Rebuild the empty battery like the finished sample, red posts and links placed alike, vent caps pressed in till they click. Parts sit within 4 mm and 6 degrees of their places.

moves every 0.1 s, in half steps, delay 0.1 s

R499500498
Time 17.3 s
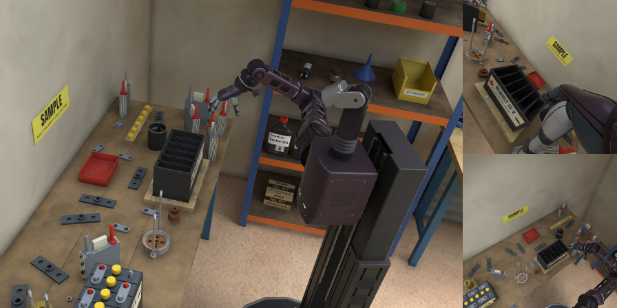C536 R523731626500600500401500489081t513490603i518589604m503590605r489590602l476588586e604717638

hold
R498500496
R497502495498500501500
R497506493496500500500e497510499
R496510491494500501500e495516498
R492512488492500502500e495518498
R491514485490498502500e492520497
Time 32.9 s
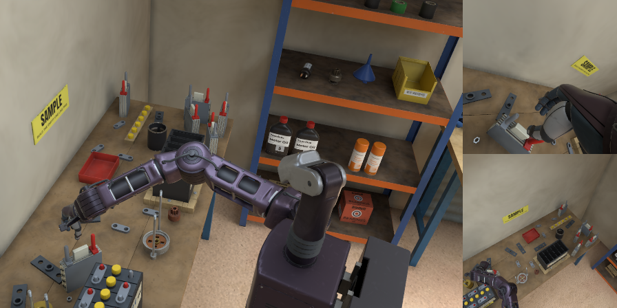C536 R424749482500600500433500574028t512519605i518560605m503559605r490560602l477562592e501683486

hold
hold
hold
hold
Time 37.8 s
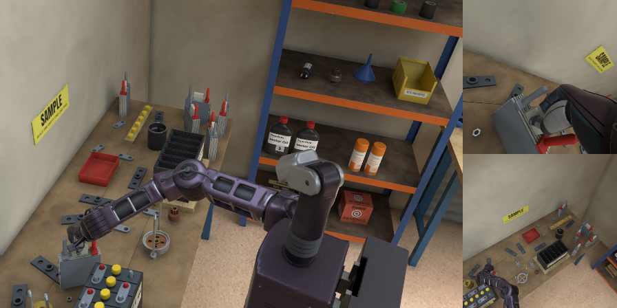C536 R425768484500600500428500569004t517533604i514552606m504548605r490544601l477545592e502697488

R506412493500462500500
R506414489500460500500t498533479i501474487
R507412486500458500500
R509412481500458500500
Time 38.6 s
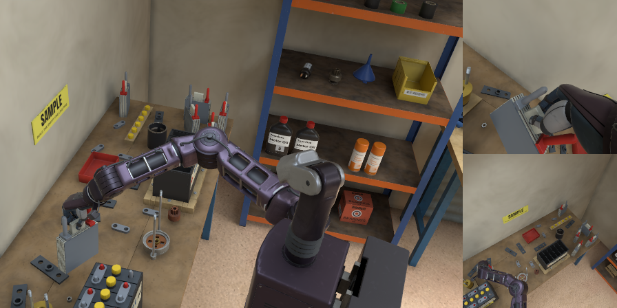C536 R427739480500600501403500523004t517533604i516552606m503548605r490545602l477545592e511678499

R521430455500458500500e515472508
R523432450500458500500e514474507
R525436446500458500500e511478504
R527442441500458500500e507482501
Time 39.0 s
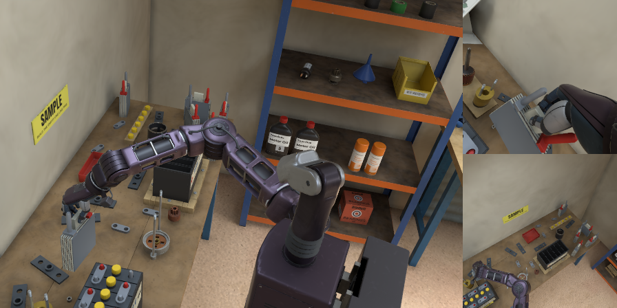C536 R430726472499600501400499495005t515533604i517552606m503549605r490546602l477545592e515673502

R529448435500458500500e504486500
R530454433499460498500e501490497
R532458432499458498500t496534478m501488493e497490495
R533464429499458498500e497492493
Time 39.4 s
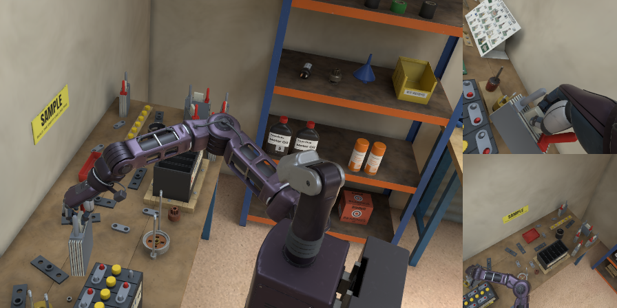C536 R435717460499600501406500467005t515532604i517551606m503549605r490546602l477545592e516670502

R532468432498460501500e491496491
R527474439500466500500t497535478i499476488e491500491
R522480452500474500500e491500491
R516484464500480500500i499478489e492500493
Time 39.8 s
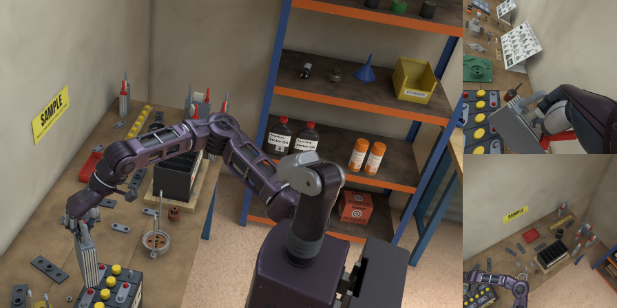C536 R441712448499600500417500444006t512531604i517550605m503549605r489548602l477545592e515669500

R513488476500488500500e496498495
Ri498479490r501494497e499498498
hold
hold
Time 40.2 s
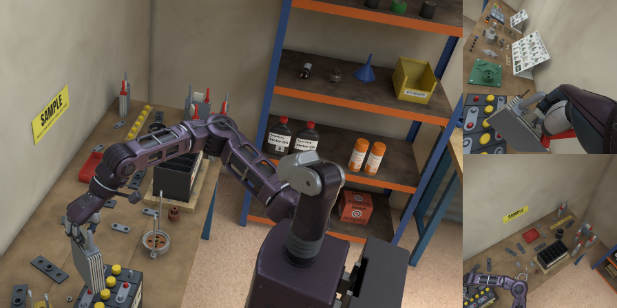C536 R443711443499600500423500436006t511531604i518550605m503550605r489549603l477545592e514669499

hold
hold
hold
R504492494t502535479m501486493r501494498
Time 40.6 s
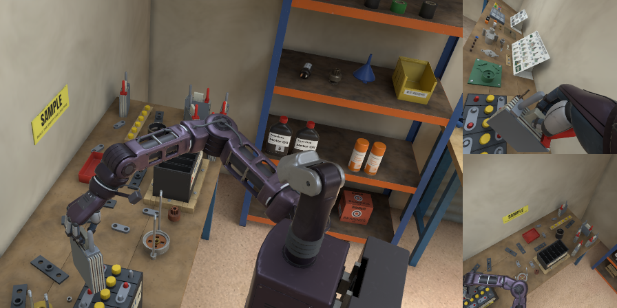C536 R443711443499600500423500436006t511531604i518550605m503550605r489549602l477545592e514669499

hold
hold
hold
B500499500
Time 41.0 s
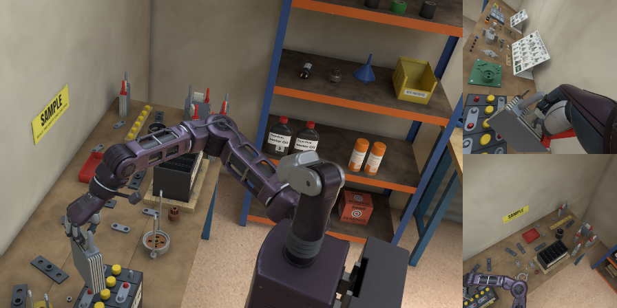C536 R443711443499600500423500436006t511531604i518550605m502550605r490549603l477545592e514669499

B501495500
B503489500
B505482500
R504492503 B507476500
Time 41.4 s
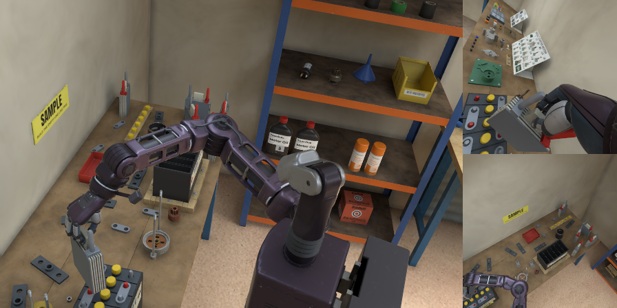C536 R444711444499600501423500436006t511531604i518550605m502550605r490549603l477545592e514669501

B508470500
B510465500
B511459500
B512455500
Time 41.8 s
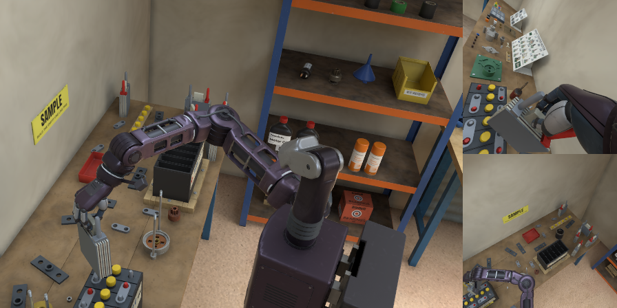C536 R445711457500600500423500436006t511531604i518550605m502550605r490549603l477545592e515669513

Rt503535479m502485492 B513450501
B515446501
B516441500
B517438500
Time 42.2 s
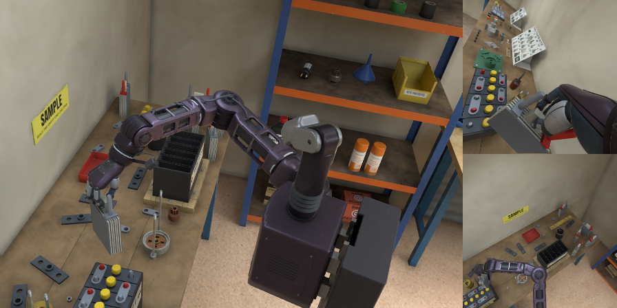C536 R448711477499600500423500436006t511531604i518550605m500549605r489548602l477545592e518669533

B517436500
Ri498478489m505485491 B519433501
B519431500
B519429500
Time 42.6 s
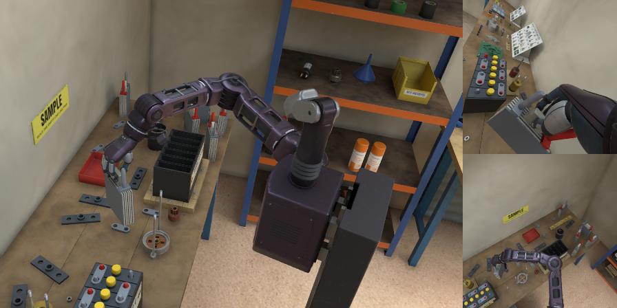C536 R452711504499600500423500436006t511531604i518550605m500549605r489548602l477545592e522669560

B519429500
B520429501
B519430501
B519429500
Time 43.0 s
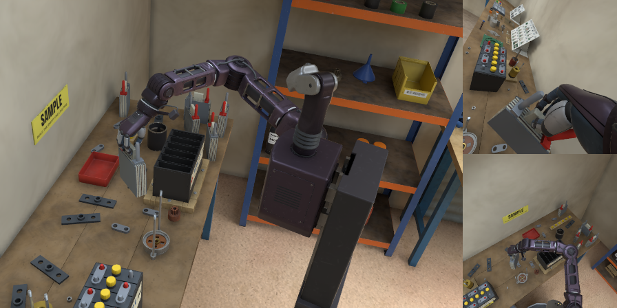C536 R456711534499600500423500436006t511531604i518550605m500548605r489548602l477545592e526669590

B518431500
B518433500
B518436501
B517439500
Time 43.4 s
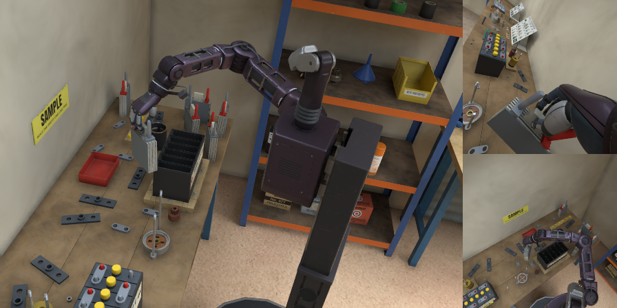C536 R460711563499600500423500436006t511531604i518550605m500548605r489548602l477545592e530669619

B516442500
Rt504536479m504484491 B514446500
B514450501
B512456500
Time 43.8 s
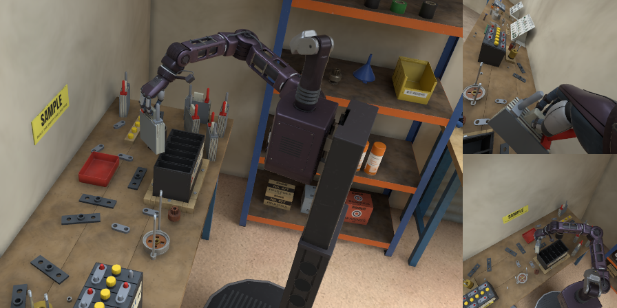C536 R463711587499600500424500436006t511531604i518550605m501549605r490548602l477545592e533669644

Rm501486492r500496498 B511461500
B509465500
B508471501
Rm503485491 B506477500
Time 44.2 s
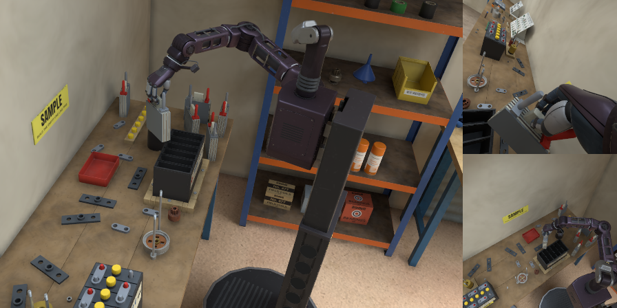C536 R466711605499600500424500435006t512531604i519549605m501548605r489548602l477545592e535669661

R504492494500500500500 B505483500
B503490500
Rm502486492
hold
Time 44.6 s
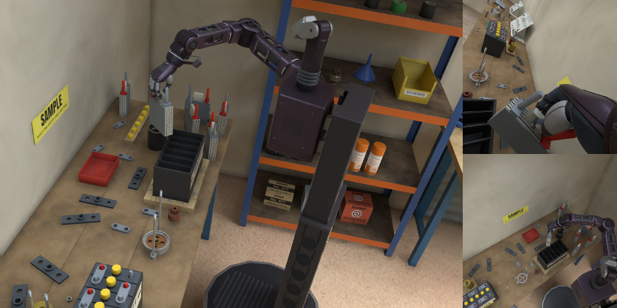C536 R467711612500600500424500435006t512530604i519549605m503548605r489548602l477545592e536669669

R502490495
hold
hold
hold
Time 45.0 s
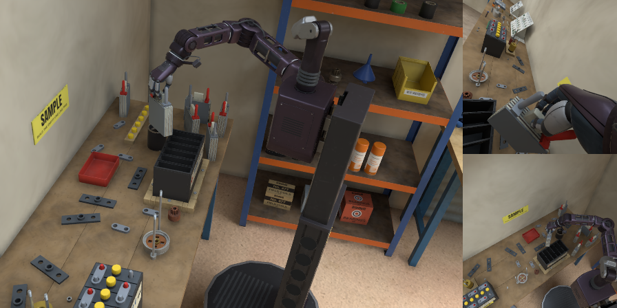C536 R467711612500600500424500435006t512531604i519549605m502548605r489548602l477545592e536669669

hold
hold
R507492492500496500500
R512494488500490500500
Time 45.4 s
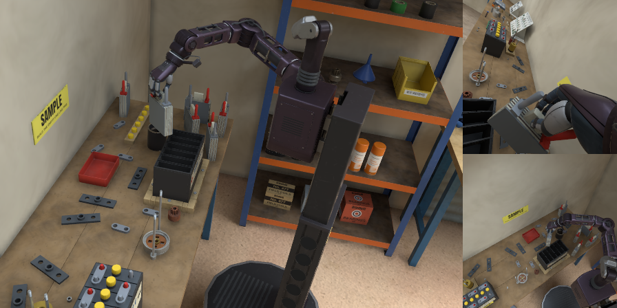C536 R467711612500600500424500435006t512531604i519549605m502548605r489548602l477545592e537669669

R517498483500482500500
R520500477500478500500
R527504472500470500500
R531506468500466500500
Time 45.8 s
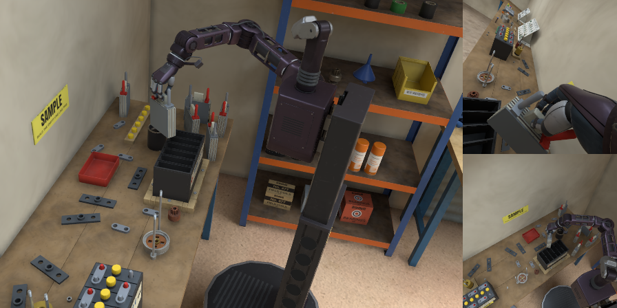C536 R469712610500600500430500428006t512530604i519549605m502548605r489548602l477545592e536671669

R533508467501462502500
R534508464500462500500
R532508465500462500500
R532510465500462500500
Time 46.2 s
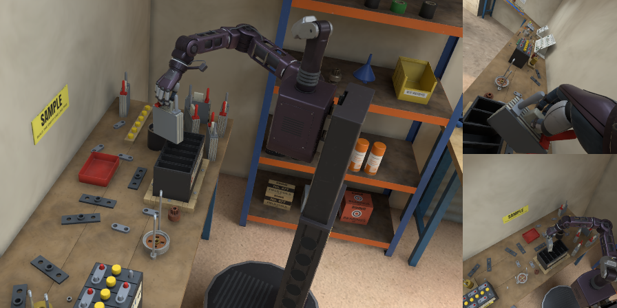C536 R475715604499600500450499414006t512530604i519549605m502548605r489548602l477545592e535675669

R531512468500462500500e489518492
R530516470502464499500e489518490
R528518471502464499500t504536479i498478489r500497499e484522485
R525520473500464500500e483520483
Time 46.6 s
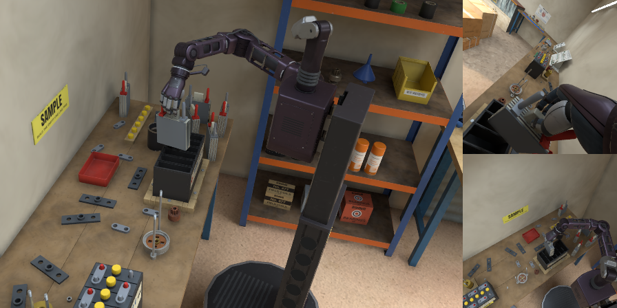C536 R480719599499600500473500404006t512530604i519549605m502548605r489548602l477545592e532680667

R518520478500468500500e487520486
R517520483500474500500e487520486
R512516488500482500500e491518491
R509510491500488500500e495510494
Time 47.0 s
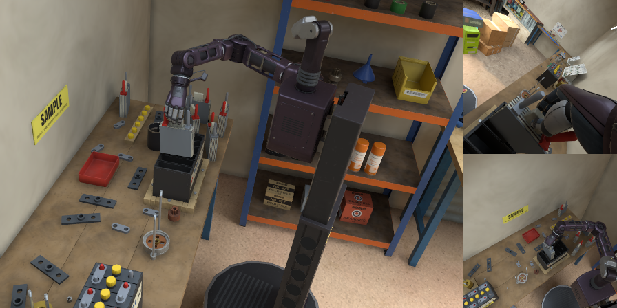C536 R484724595500600500495500400006t512531604i517550605m502548605r489547602l477545592e530684664

R506504493e495500494
hold
R501494497500498500500
hold
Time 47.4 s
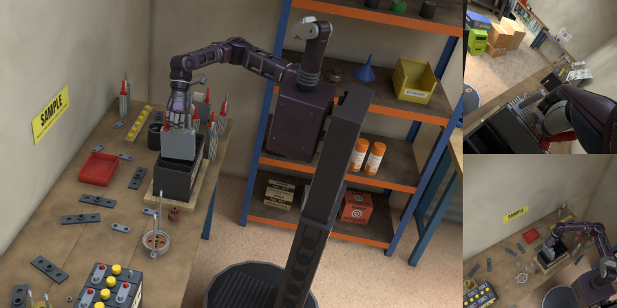C536 R485727594500600500500500400006t512531604i517550605m502548605r489547602l477545592e529686664

hold
hold
R505500496501502502500
R506508493501504502500
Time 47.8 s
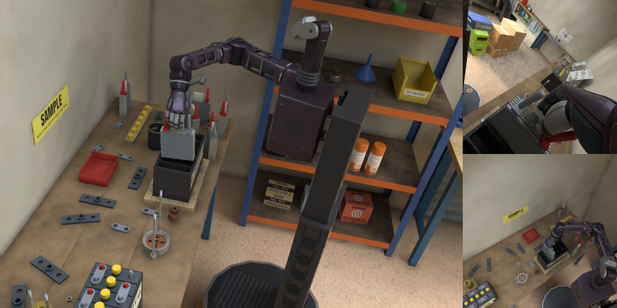C536 R485727594500600500501500400006t512531604i517550605m502548605r489547602l477545592e529686664

R506516493
R503516496
R497512499
R493504499
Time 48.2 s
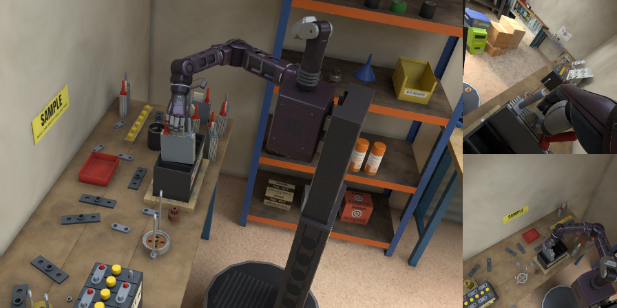C536 R485731593500600500499500400006t512531604i517550605m502548605r489547602l477545592e529688664

R490498498
R490494498
R493494499
R496498497
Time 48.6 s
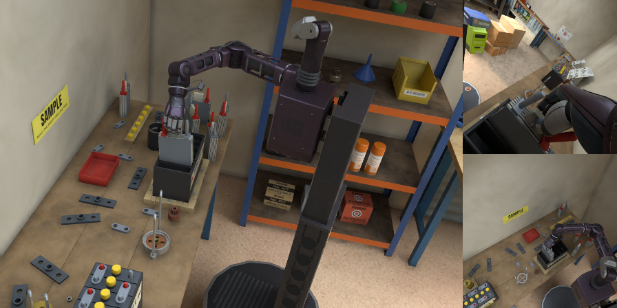C536 R483733594500600500499500400006t512531604i517550605m502548605r489547602l477545592e528689663

R501506497
R503514496
R504510498
hold
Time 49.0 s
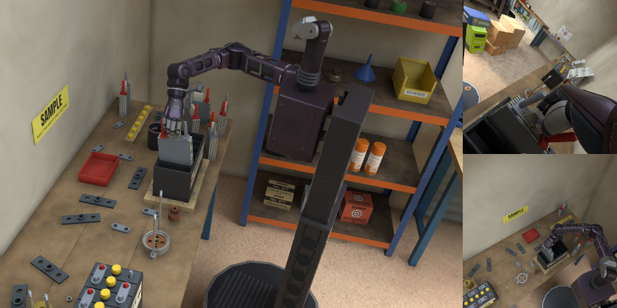C536 R482735594500600500499500400006t512531604i517550605m502548605r489547602l477545592e528691662

Rt502536479r500498500
hold
hold
hold
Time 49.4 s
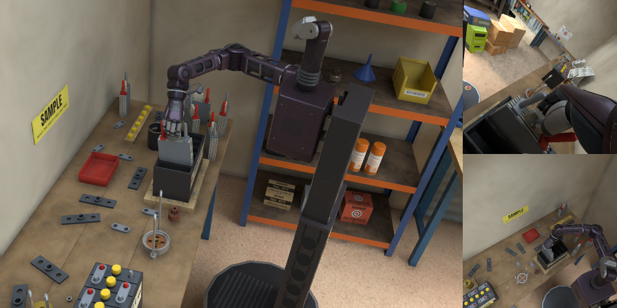C536 R483736594500600500499500400006t512531604i517550605m502548605r489547602l477545592e528692663

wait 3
R508500498
R515510499
R522528499e510514511
R520542500e509518509
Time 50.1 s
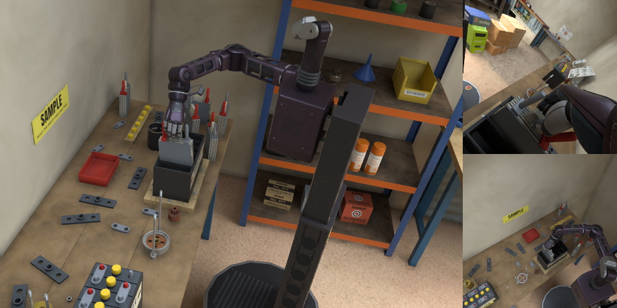C536 R484738594500600500499500400006t512531604i517550605m502548605r489547602l477545592e529692663

R516562497e506530504
R512574497e504540498
R507578497e505546496
R504572498r501497499e503542492
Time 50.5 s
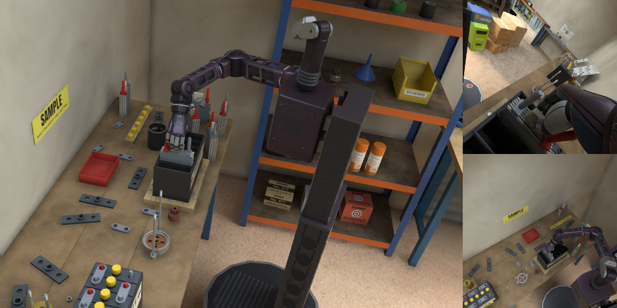C536 R486752594500600500499500400006t512531604i517550605m502548604r489547602l477545592e530698664

R504556498e500532491
R504538498e502522495
R504516498e501510497
Re499502498
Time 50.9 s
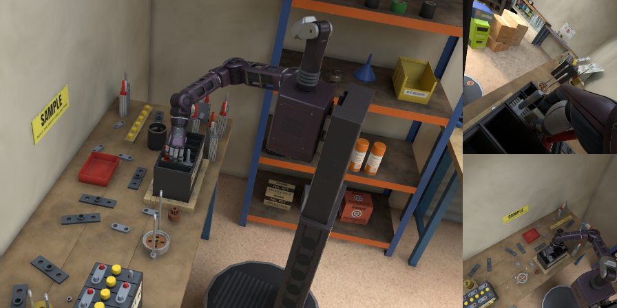C536 R487764594500600500499500400006t512531604i517550605m502548604r489547602l477545592e531706663

hold
hold
Rt500530485i500481491m503488494
Rt499525488i500484493m503490495r500498499
Rt499522490i500485493m502492496
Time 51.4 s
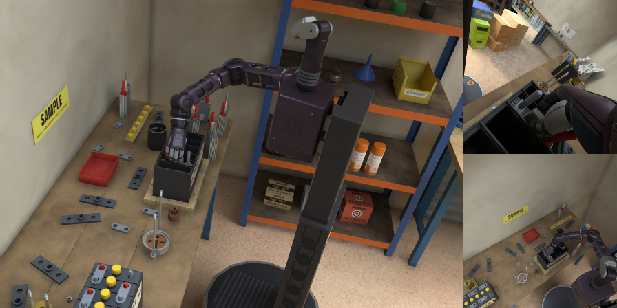C536 R487764594499600500499500400006t512530605i517550605m504548604r489547602l477545592e531707662

Rt499520492i500487494m499495498r500499500
Rt500519493i500487495
Rt500518493i500488495m499495498
R502494499t500517494i499489496r501496499
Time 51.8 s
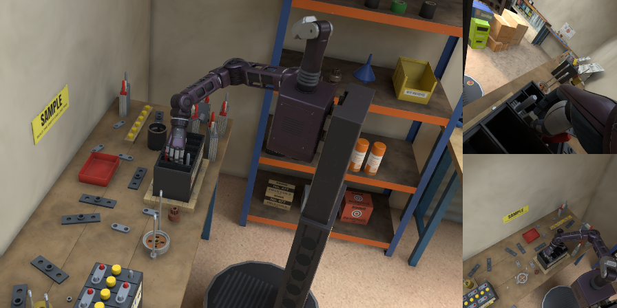C536 R487763594499600500499500400000t510537602i517544603m504546604r489547602l477545592e531706662

R502506499502500499500t504509496i500497499l500499500
Rt503497503i500502503m499498502r500496500l500498500
Rr500498500
Rt502499502i500498501m500497501
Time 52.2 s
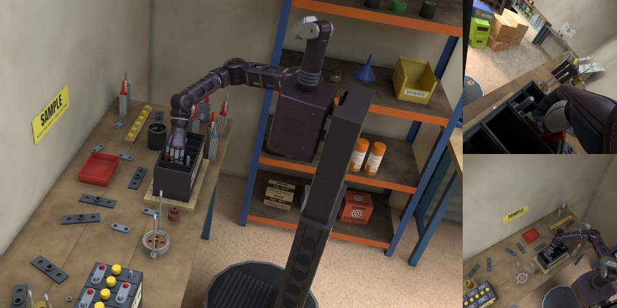C536 R487764594500600500499500400000t511537603i518545605m503546605r490543602l477544592e531706662

Rt502502499m500499499
Rt502510497i500494498m501497499
Rt502514495i499492497m500496498
Rt501504499i500497499m500498500
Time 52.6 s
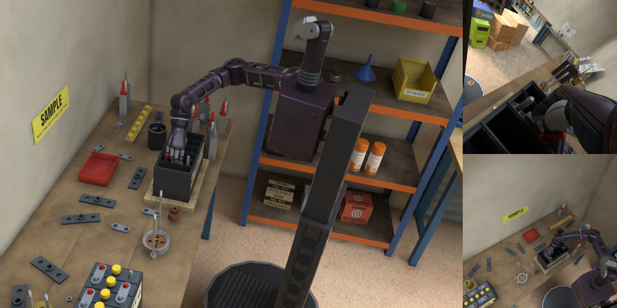C536 R487764594500600500499500400000t512537604i518544606m504544605r490542602l477543592e531706662

Rt501503499
R501488497t501500499i500498499m500500499r500502500l500502500
R501472497t501495500i500503500m500505500r500507501l499505500
R501454497t501489501i500508500m500508500r500507500l500510500
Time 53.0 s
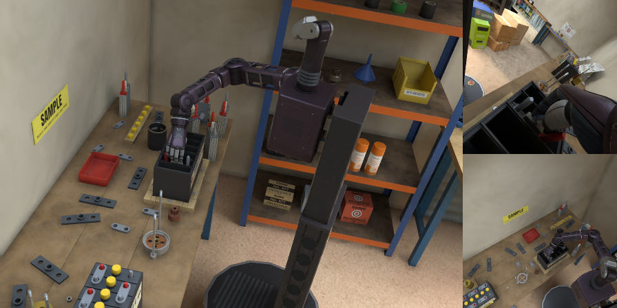C536 R487763594500600500499500400000t512537604i518544606m503544605r490543602l477544592e530706662

R502444499t501492501i500506500m500504500r500503500l500504500
R501448517500506500500t500487500i500512500m500511500r500510500l501512500
R504460542500516500500t500490500i499510500m500510500r500509500l500510500
R506474574500528500500r500509500e547474558
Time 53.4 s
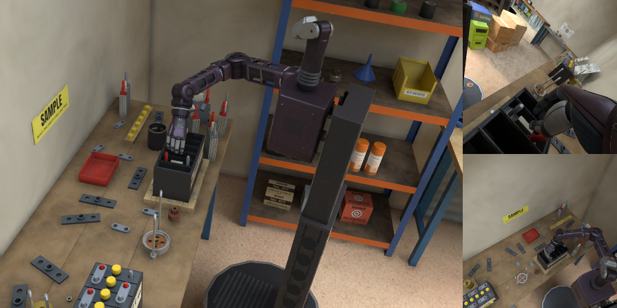C536 R487753596499600500497500400015t513526605i518554606m503553605r490552602l476554592e531701664

R508482598500534500500r500506500l500505500
R508488611500538500500t500498500i500501500
R507492614500538500500
R508494611499538498500
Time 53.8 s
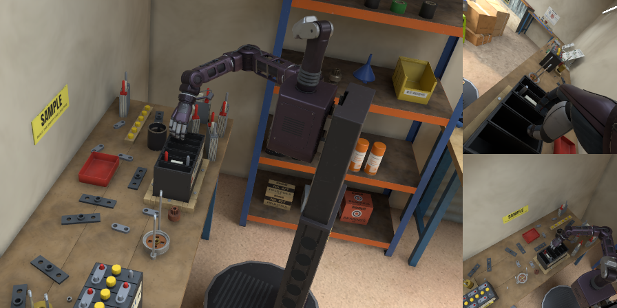C536 R488750616499600500474500404027t513520605i517560606m503559605r490560602l476562592e542697677

R507496614501538497500e572488546
R507498614502538499500e569488538
R507498614502538499500e569490534
R509500613500538500500e566496528
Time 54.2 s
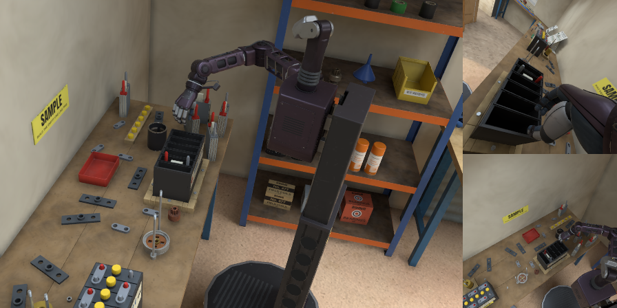C536 R489749638500600500450500413028t513519605i517560606m503559605r490560602l477562592e556696686

R509500613500540500500e565494525
R507502614500540500500e558494519
R507502614502538499500
R507504614502538499500
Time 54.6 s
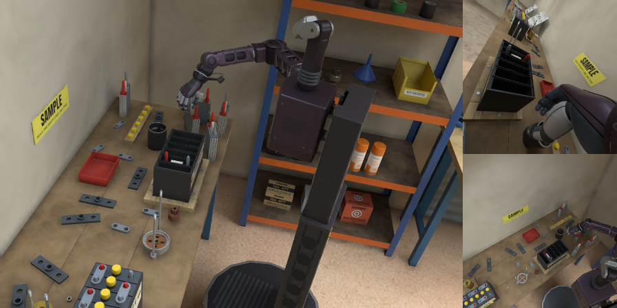C536 R491750661500600499429500430028t513519605i517560606m503559605r490560602l477562592e568695691

R507506614502538499500
R507508605501536502500
R507510596501532502500
R505514577502528499500
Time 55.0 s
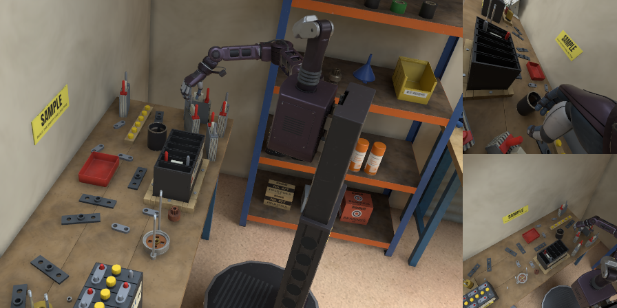C536 R492751683500600499414500449028t513519605i517560606m503559605r490560602l477562592e575695692

R502516556502522499500
R501518530502514499500
R501516513
R500510500
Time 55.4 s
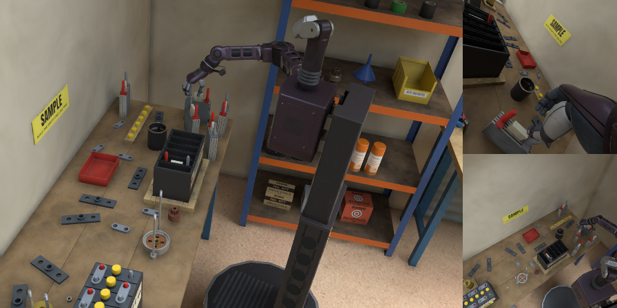C536 R492755693501600500408500461028t513519605i517560606m503559605r490560602l477562592e576697693

R501506497
hold
hold
hold
R503516496501502502500
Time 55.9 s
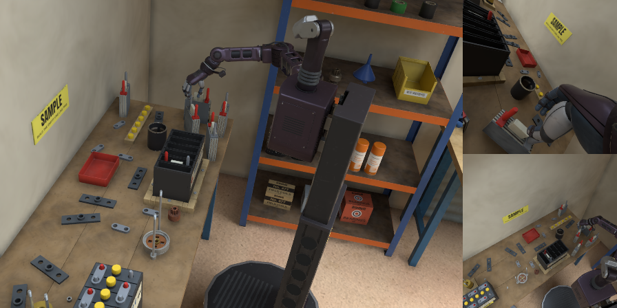C536 R493756694501600500408501461028t513519605i517560606m503559605r490560602l477562592e576697692

R507536497e504506500
R509550496
R506550499500502500500
R503550496
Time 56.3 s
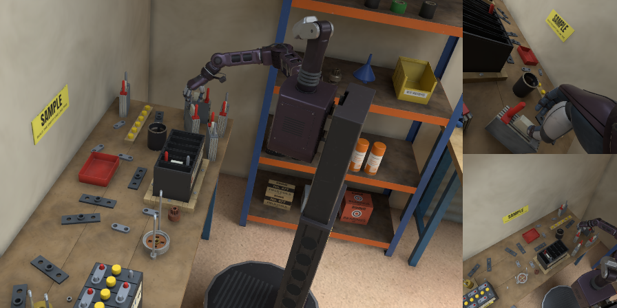C536 R494763693500600500407500462028t513519605i517560606m503559605r490560602l477562592e576699692

R501544497
R501536497
R501526497
R501514497
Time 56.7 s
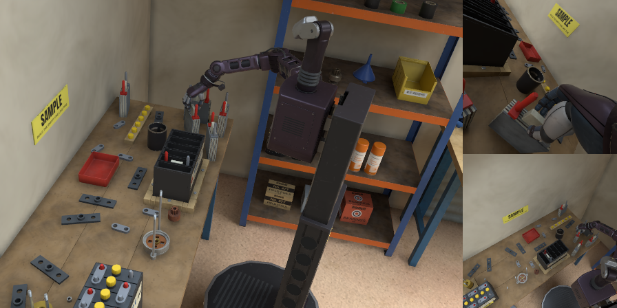C536 R494771694500600500407500463028t513519605i517560606m503559605r490560602l477562592e575703691

R501504497
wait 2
Rt500506500i500494500m500495500r500495500l500495500
hold
Rt500506500i500494500m500495500r500495500l500495500
